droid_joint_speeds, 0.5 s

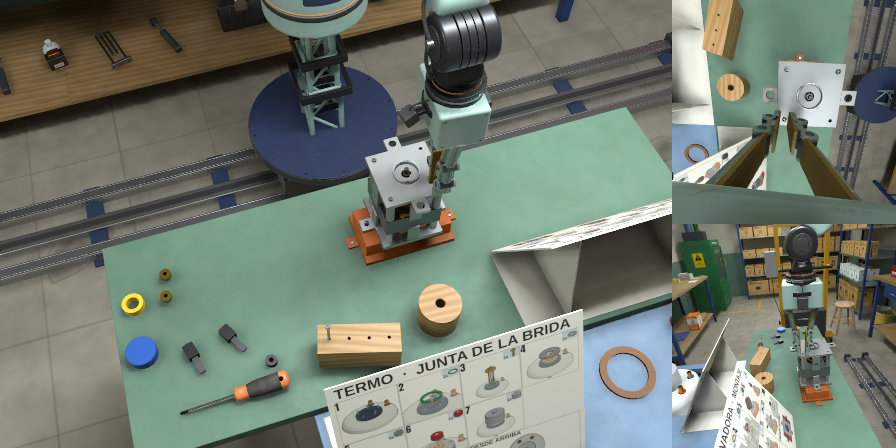R joints 0 43 95 0 41 -85, 852 -1 221, 0 0 -100, -100 9 0, 15. Torso joints 235. Base. Camera 1534 -377 1286, -52 14 -85, 30 95 -3

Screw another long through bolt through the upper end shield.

[0.00, 0.00, 0.00, 0.00, 0.00, -1.56, 0.91, 0.000, 0.000, 0.000, 0.000]
